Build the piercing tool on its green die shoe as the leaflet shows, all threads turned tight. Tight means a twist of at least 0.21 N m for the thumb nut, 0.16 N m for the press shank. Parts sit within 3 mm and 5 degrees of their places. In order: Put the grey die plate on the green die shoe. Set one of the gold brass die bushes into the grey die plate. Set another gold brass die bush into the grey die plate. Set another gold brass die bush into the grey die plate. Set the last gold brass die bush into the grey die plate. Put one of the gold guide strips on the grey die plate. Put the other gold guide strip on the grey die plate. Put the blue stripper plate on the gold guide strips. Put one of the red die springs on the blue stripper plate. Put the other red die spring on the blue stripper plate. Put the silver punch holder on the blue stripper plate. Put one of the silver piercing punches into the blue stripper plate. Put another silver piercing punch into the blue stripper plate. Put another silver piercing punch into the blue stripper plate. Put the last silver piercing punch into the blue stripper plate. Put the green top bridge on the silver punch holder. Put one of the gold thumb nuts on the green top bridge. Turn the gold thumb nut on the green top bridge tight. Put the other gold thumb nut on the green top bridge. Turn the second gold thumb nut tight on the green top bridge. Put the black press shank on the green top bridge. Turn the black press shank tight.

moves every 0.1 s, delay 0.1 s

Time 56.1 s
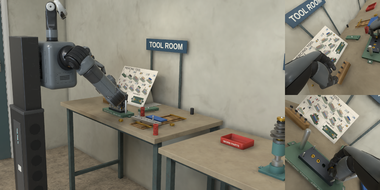C512 R463640798504600504570494572004t516537623i524557625m506557624r486543556e462599689 L419599871500600500402500479018t517470623i525436625m506436625r487460566e324575819

Rr500499502
hold
Rt501506498i500495498m500497498
Rt501507498
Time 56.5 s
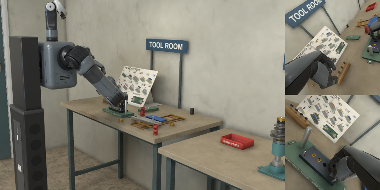C512 R463641799504600505569494572004t516537624i524557625m506558625r487542558e462599689 L419599871500600500402500479018t517470623i525436625m506436625r487460566e324575819

Rm500496498r500500499
Rt502508498r500501499
hold
Rm500497499r500501499
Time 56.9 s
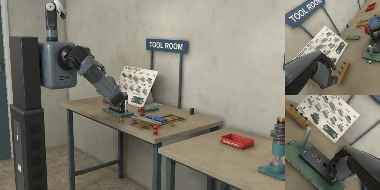C512 R463641799504600505569494572004t516537623i524557625m506557624r487542557e462599689 L419599871500600500402500479018t517470623i525436625m506436625r487460566e324575819

hold
hold
R499500500
hold
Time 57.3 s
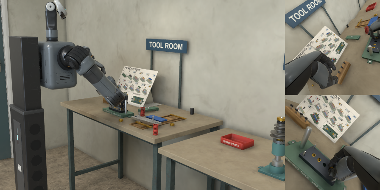C512 R463641799504600505569494572004t516537624i524557625m506557624r486543557e462599689 L419599871500600500402500479018t517470623i525436625m506436625r487460566e324575819

hold
R500501500
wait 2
R500500500500501500500t501504499i500497499m500498499
R500500500500502500500t500499500i500499500m500499500
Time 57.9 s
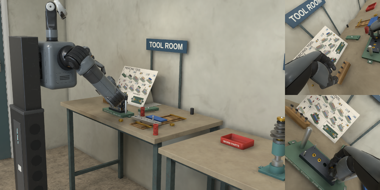C512 R463641799504600505570494572004t516537624i524557625m506557624r486543556e462599689 L419599871500600500402500479018t517470623i525436625m506436625r487460566e324575819

R500499500500501500500i500501500m500501500
R500499499500499500500t500498500i500502500m500502500
Rt500498500i500503500m500503500
R500500500500499500500t500497500i500503500m500503500
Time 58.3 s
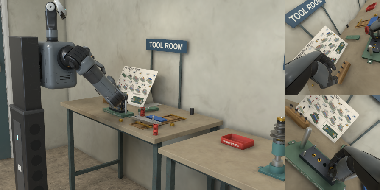C512 R463641798504600504570494571007t516535624i525559625m506559624r486543556e462599689 L419599871500600500402500479018t517470623i525436625m506436625r487460566e324575819

Rt500495500i501505500m500506500r500498504
Rm500504500r500497506
Rt501497500r500497507
R500496500t501498500r500499506 L499497500i500499500
